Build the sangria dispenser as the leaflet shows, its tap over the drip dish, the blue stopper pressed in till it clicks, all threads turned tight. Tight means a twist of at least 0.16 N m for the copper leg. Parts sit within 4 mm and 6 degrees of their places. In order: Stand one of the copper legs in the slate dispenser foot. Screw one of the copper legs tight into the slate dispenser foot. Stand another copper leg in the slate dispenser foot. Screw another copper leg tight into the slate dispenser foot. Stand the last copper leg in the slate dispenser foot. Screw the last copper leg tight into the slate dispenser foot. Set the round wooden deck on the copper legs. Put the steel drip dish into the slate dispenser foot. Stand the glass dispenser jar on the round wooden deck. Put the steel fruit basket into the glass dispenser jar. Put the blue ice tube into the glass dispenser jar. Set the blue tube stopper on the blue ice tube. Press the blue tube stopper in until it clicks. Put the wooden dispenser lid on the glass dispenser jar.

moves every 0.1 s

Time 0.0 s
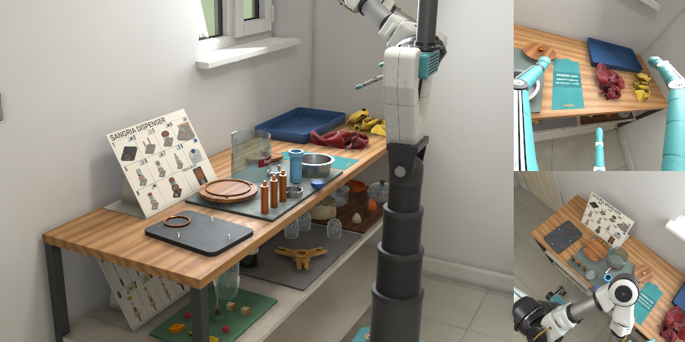C519 R615633874452549572585505553175t500404700i583548700m417548700e581541833

R500499498
B500503500
B501509500
B502519500
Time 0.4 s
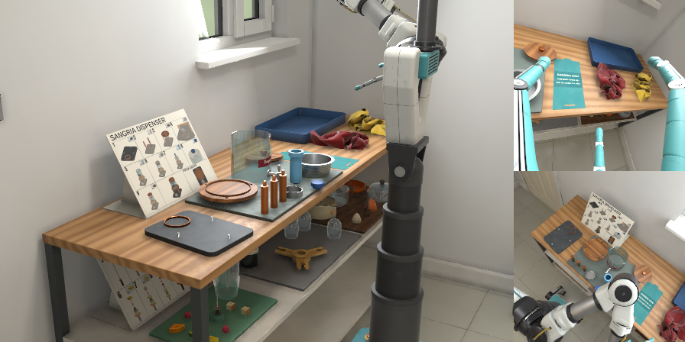C519 R614634873452550572585506553175t500404700i583548700m417548700e580541832

B503530499
B503540499
R498495493 B504548499
B505554500
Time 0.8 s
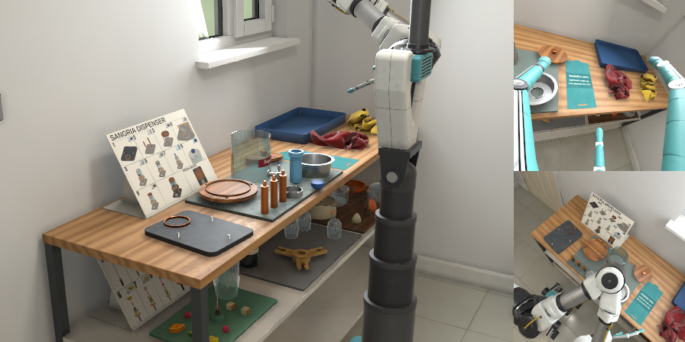C519 R605633857452550572585505552175t500404700i583548700m417548700e571540818

B506559499
B506564499
B506568499
B507570499
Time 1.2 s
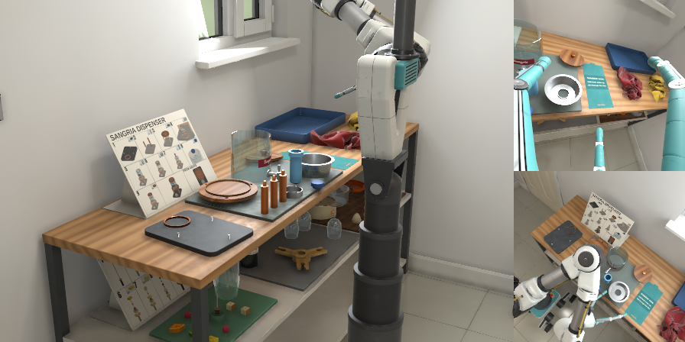C519 R590633834452550573585505552175t500404700i583548700m417548700e557540796

B507571499
B507570499
B506568499
B506564499
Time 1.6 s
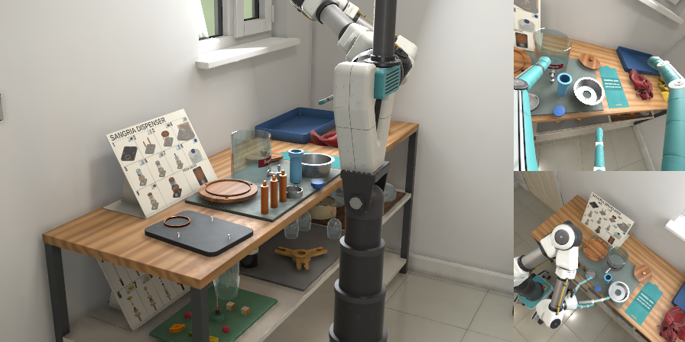C519 R574633809453549573585505552175t500404700i583548700m417548700e541541772

B505559499
B505553500
B504546500
B504538499
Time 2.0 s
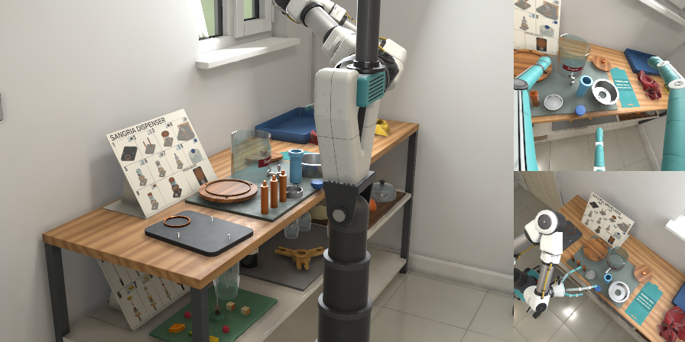C519 R563633791453550573585505552175t500404700i583548700m417548700e530541753

B503528499
B502518500
B500509500
hold
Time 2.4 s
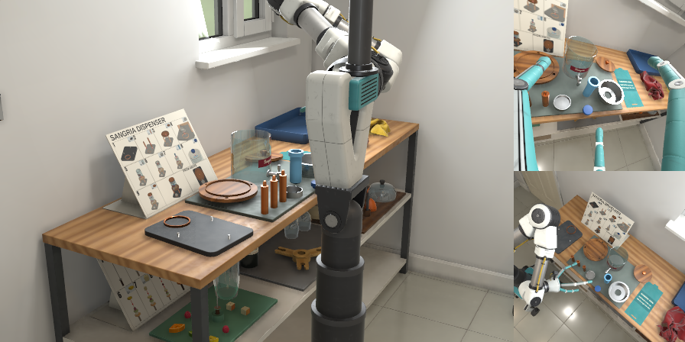C519 R559633785453550573585505552175t500404700i583548700m417548700e525541746

hold
hold
hold
hold
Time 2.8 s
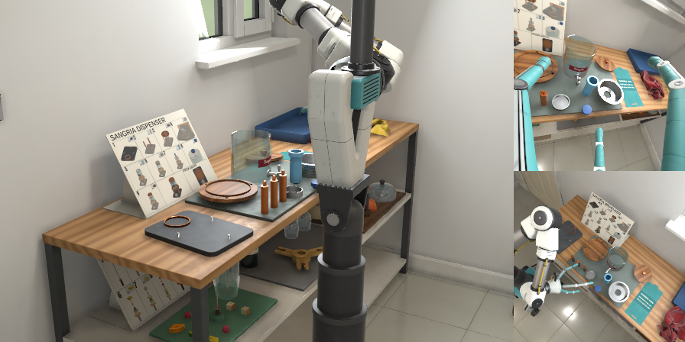C519 R560633787453550573585505552175t500404700i583548700m417548700e525541746

hold
hold
hold
hold
hold
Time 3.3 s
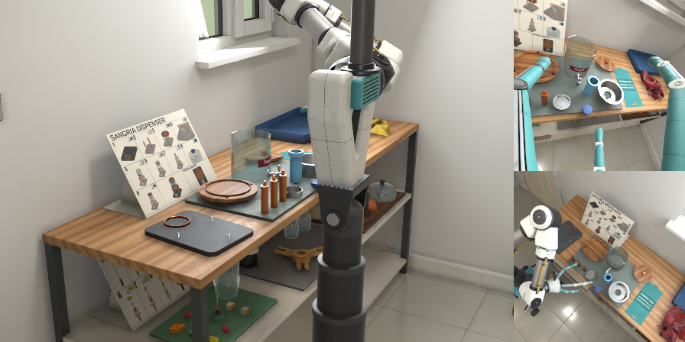C519 R560633786453550573585505552175t500404700i583548700m417548700e525541745

hold
hold
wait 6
R494499504t500501500i499499500m501499500e502490495
R486498511t500507500i494497500m506497500e501480487
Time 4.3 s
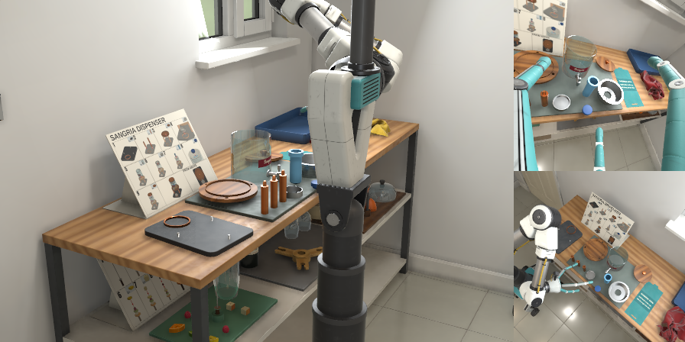C519 R559633787453550573585505552175t500405700i582547700m418547700e525540745

R474498521t500512500i490494500m510494500e491477477
R465498528t500511500i490495500m510495500e479482470
R459498533t500511500i491495500m509495500e472489467
R457498534t500511500i491495500m509495500e472494469
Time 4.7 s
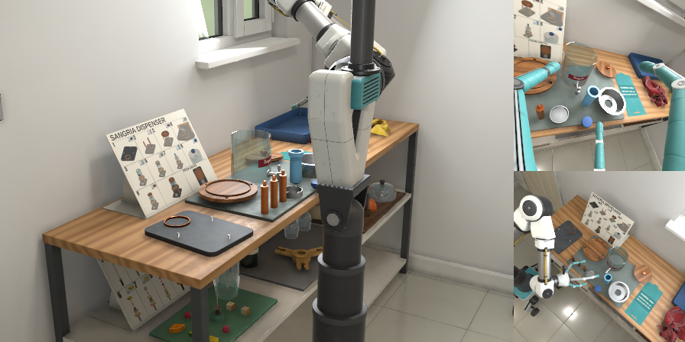C519 R547633796453550573585505552145t500422700i568540700m432540700e520533736

R463498529t500511500i491494500m509494500e478497476
R472498522t500511500i491494500m509494500
R484498512t500511500i491494500m509494500
Rt500511500i490495500m510495500
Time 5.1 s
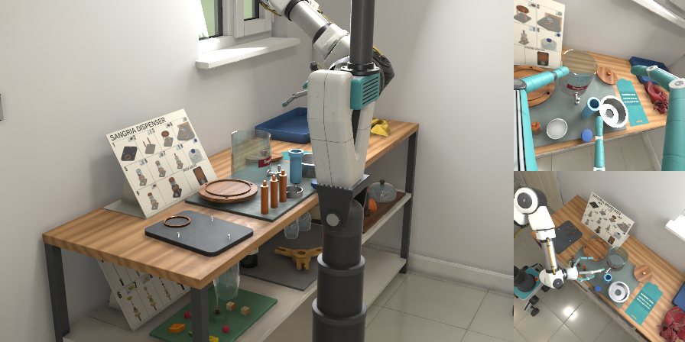C519 R538633804453550573585505552115t500437700i556532700m444532700e514532729

Rt500511500i490495500m510495500
Rt500511500i490495500m510495500
Rt500511500i490494500m510494500
Rt500512499i490494500m510494500
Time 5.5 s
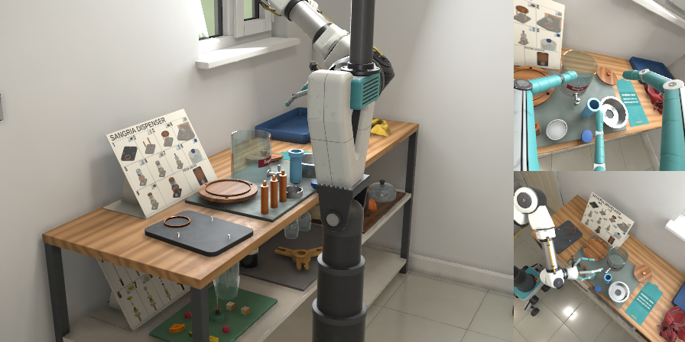C519 R538633804453550573585505552085t500452700i543525700m457525700e513532728

Rt500512487i490494492m510494492
Rt500512476i490494481m510494481
R501498497t500512472i490494471m510494471
Rt500506487i492495481m508495481
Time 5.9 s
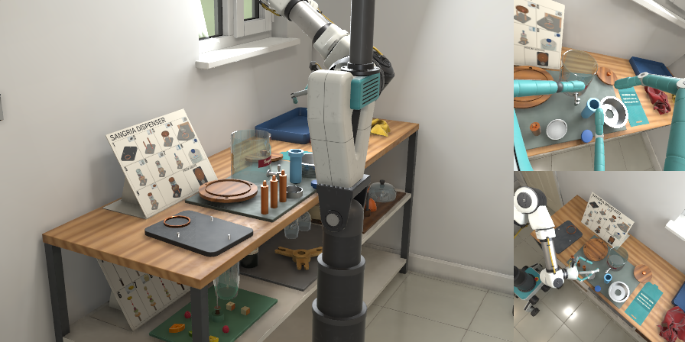C519 R538633804453550573585505552048t500470671i527515674m473515674e513532728

R501497497t500508497i490494497m510494497
Rt500501497i500500496m500500496
Rt500501498i498499497m502499497
Rt500497499i502501495m498502495
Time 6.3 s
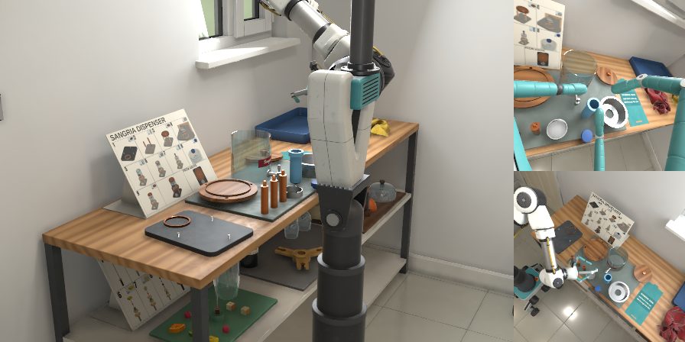C519 R538633804453550573585505552041t500473669i523513669m477513669e513532728

Rt500500499m499501498
hold
R501499499501499499500
R502500499502498498500e507500508
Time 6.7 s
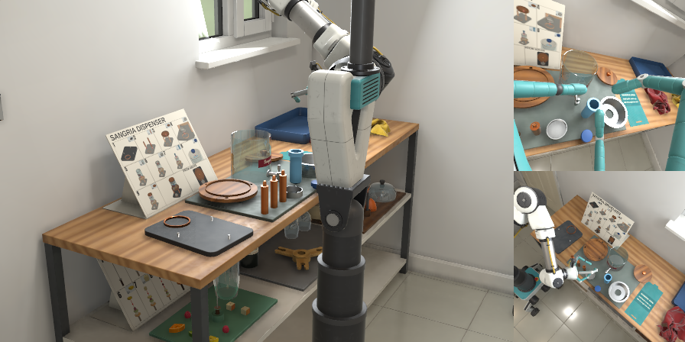C519 R538633804453550573585504552042t500473668i524513668m476514667e513532728

R503501500503496497500e514498513
R505501501505493495500e522495518
R506502502507490494500e529495523
R507503503509488492500e536494527
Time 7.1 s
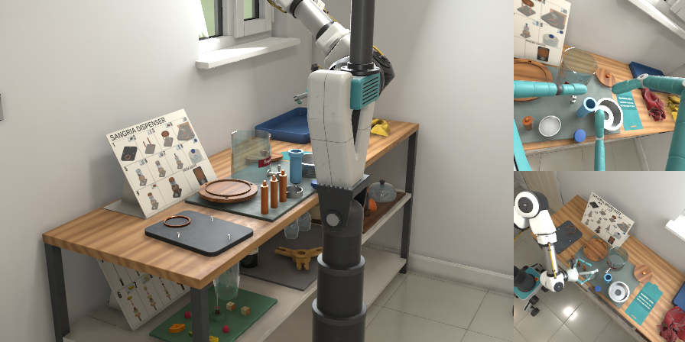C519 R540633804450548572581496559042t500473667i524513668m476514667e519530732

R507504504512486491500e542495530
R507505504514485490500e549496532
R508506503516483489500e555498533
R507506502519483489500e560499533
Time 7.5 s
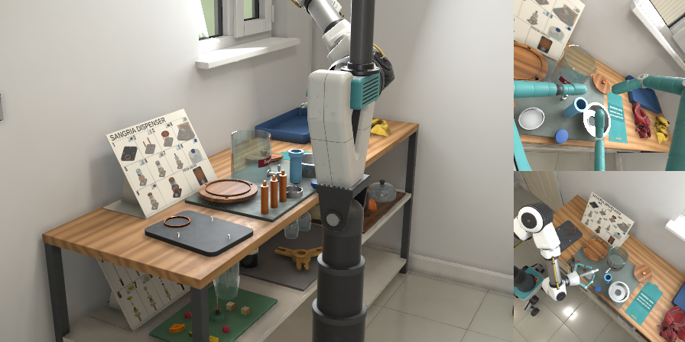C519 R541635806443543570568477570042t500473667i524513668m476514667e533528742

R507507501521482489500e564505533
R505508500523483489500e566509532
R504508500525484490500e567514530
R503508499526485490500e566518527
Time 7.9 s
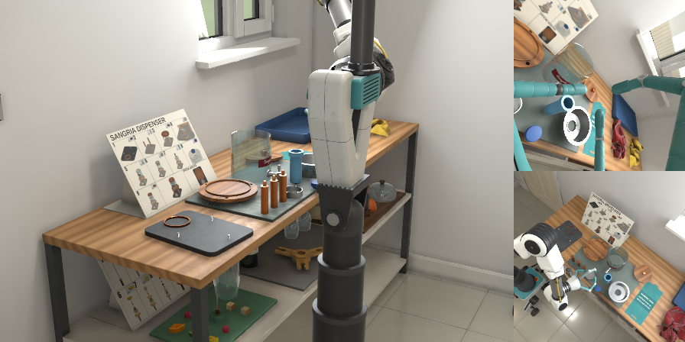C519 R542638807434532568550451572042t500473667i524513668m476514667e554530752

R501507498527486491500e565522524
R501506497527488491500e561523520
R499506496527491492500e557526518
R499505496526493493500e551528515
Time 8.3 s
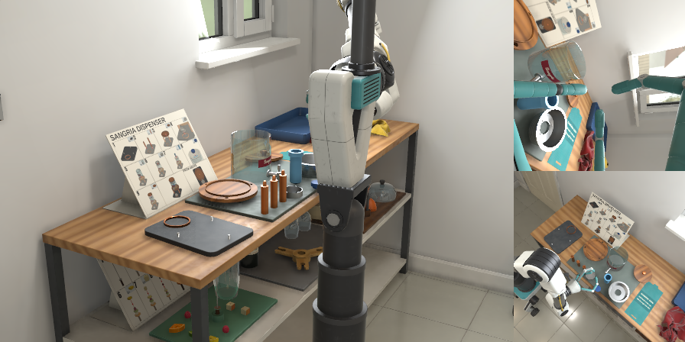C519 R542639806428520567536429561042t500473667i524513668m476514667e574536759

R498505495523495494500e545528512
R498504496521496494500e538526509
R498503495517497495500e533523506
R498502496514498496500e525520505
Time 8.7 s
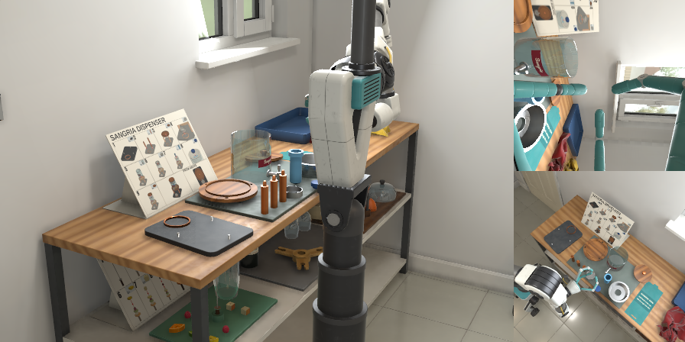C519 R541640805426507566528413541042t500473667i524513668m476514667e587544762

R499501496510499498500e518515504
hold
hold
R500498499501500500500
hold
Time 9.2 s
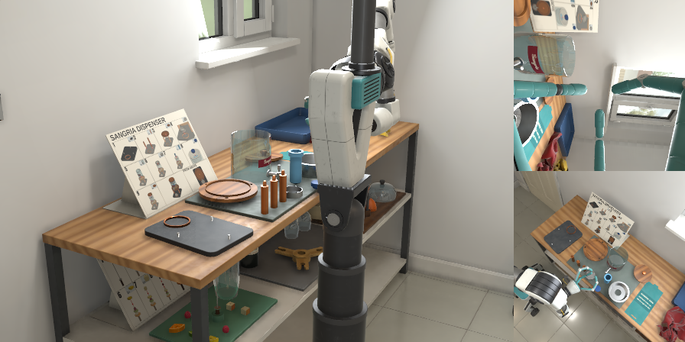C519 R541641805425504566526410535042t500473667i524513668m476514667e592548763

hold
hold
R497499500499500496500
R492498502498501492500
R486497506496502486500e464470491
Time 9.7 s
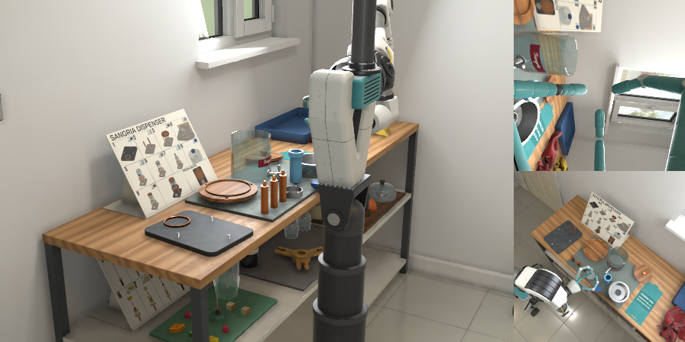C519 R540641806426507567523409535042t500473667i524513668m476514667e590546762

R481497508494503482500e445463487
R477498510493503478500
R475498510492503477500
R475498511492503477500
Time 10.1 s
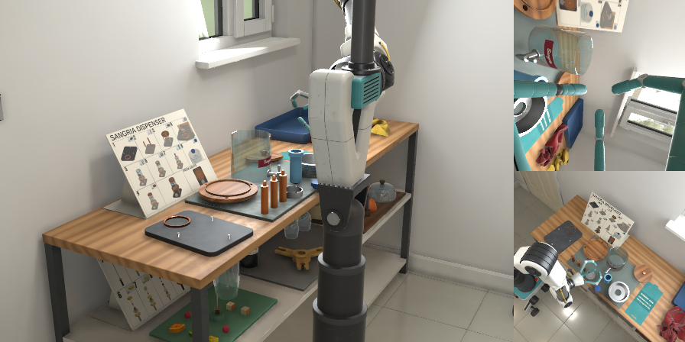C519 R532642810433531567501409542042t500473667i524513668m476514667e571532756

R476498511492504477500
R476499511493504477500e443469462
R476499511493504477500e447474461
R479499509494503480500
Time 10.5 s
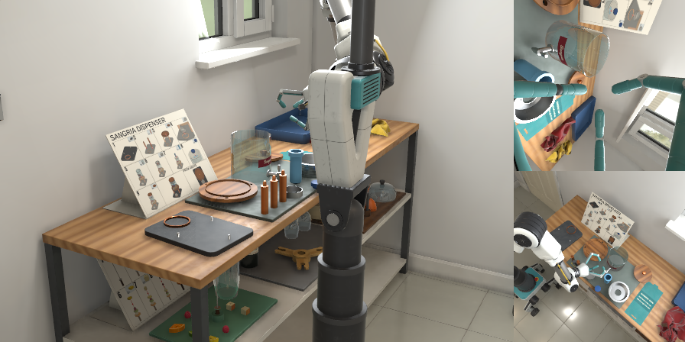C519 R525644814446552566480416550042t500473667i524513668m476514667e551521743

R484498507495502484500
R491498504
R497498501498501495500
hold
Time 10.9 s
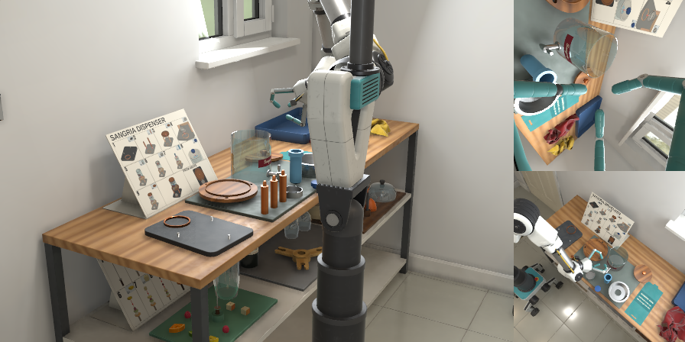C519 R522644816453560565472420553042t500473667i524513668m476514667e543517736

R500498499
hold
hold
hold
R501499498
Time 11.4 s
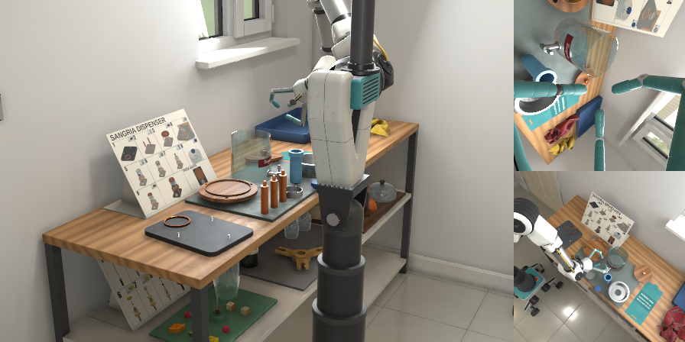C519 R522644816454560565472420554042t500473667i524513668m476514667e542517735

Re481509499
Re459517494
Re441526489
R499498498e437533487
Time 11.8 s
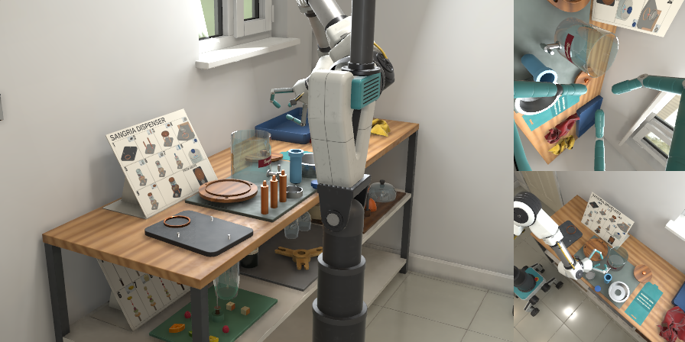C519 R522644816454560565472421554042t500473667i524513668m476514667e532520733

Re437539486
Re440544486
Re444549486
Re448553486
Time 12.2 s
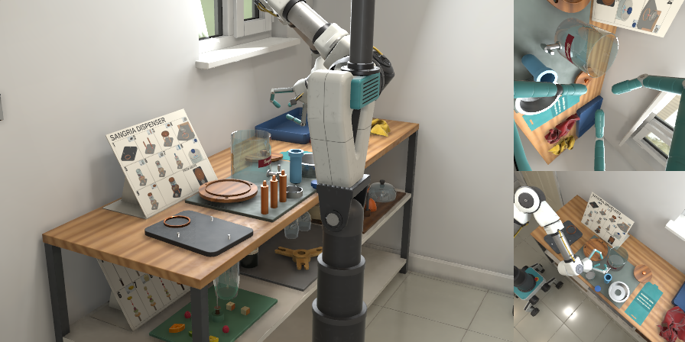C519 R522644816454561565472421554042t500473667i524513668m476514667e511533727

Re452557486
Re457559486
Re462563487
Re467565487
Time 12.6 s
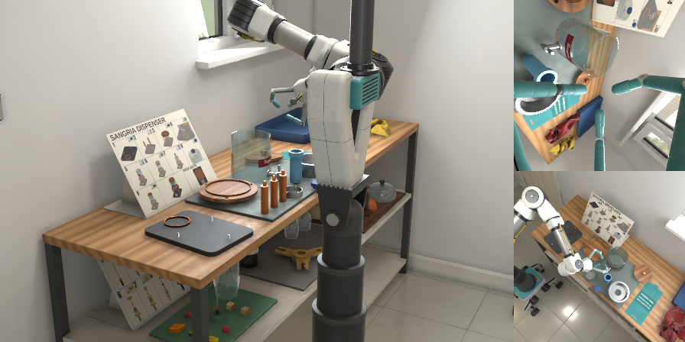C519 R522644816454561565472421554042t500473667i524513668m476514667e496551721

Re472568488
Re477568488
Re483569490
Re488569490
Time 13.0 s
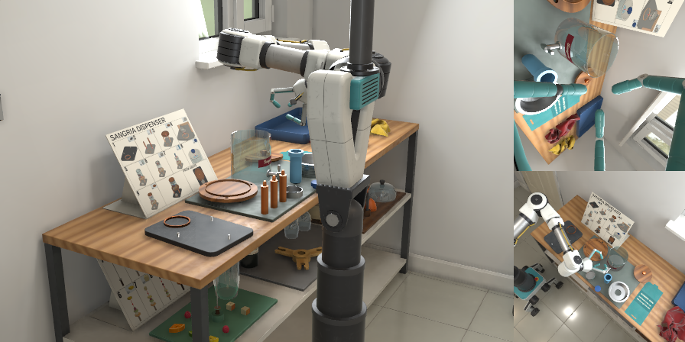C519 R522644816454561565472421554042t500473667i524513668m476514667e487573716

Re492570490
Re497569491
Re503571492
Re508571493
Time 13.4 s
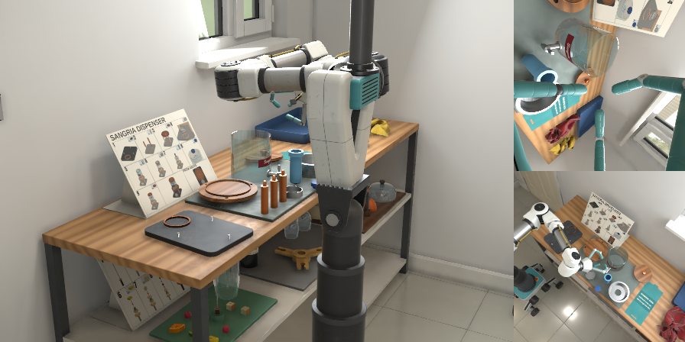C519 R522644816454561565472421554042t500473667i524513668m476514667e485596712

Re511568493
Re513558495
hold
hold
